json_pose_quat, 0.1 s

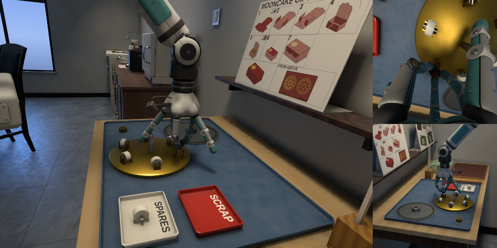R 521 -225 71, 0 0 -100, 76 65 0, 23, tips 0 -18 145, 103 -33 138, 12 14 146, -13 17 146, -103 -33 138. Camera 160 -697 342, 59 73 -34, 79 -61 7
{"arm": {"position": [0.521, -0.225, 0.071], "rotation": [0.000, -0.417, -0.909, 0.001], "gripper": 0.023, "thumb": [0.000, -0.018, 0.145], "index": [0.103, -0.033, 0.138], "middle": [0.012, 0.014, 0.146], "ring": [-0.013, 0.017, 0.146], "little": [-0.103, -0.033, 0.138]}}

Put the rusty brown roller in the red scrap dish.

{"arm": {"position": [0.517, -0.233, 0.102], "rotation": [-0.017, -0.437, -0.900, 0.000], "gripper": 0.009, "thumb": [0.000, -0.012, 0.142], "index": [0.101, -0.032, 0.140], "middle": [0.006, 0.010, 0.143], "ring": [-0.008, 0.011, 0.143], "little": [-0.098, -0.031, 0.141]}}
